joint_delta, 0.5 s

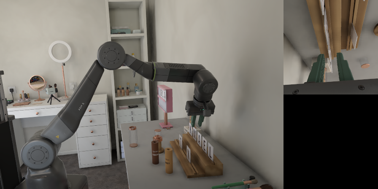R joints -19 47 49 27 82 -87, 654 250 143, -10 44 -89, -98 -22 0, 22. Torso joints 312. Base. Camera 552 -657 457, -15 97 -19, 99 14 -5

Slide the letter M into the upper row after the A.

R505506498498497495500 B500500500
